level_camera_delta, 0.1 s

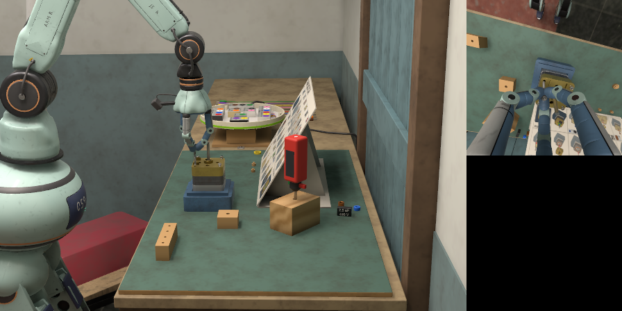R -112 513 1758, 0 100 0, 36 0 93, 0, tips 0 -8 146, 7 4 145, -7 4 145. Base. Camera 693, -1 29 96, 100 2 0

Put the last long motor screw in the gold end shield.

R500505500500500500501t500503498i495497497m504498498 B500500500
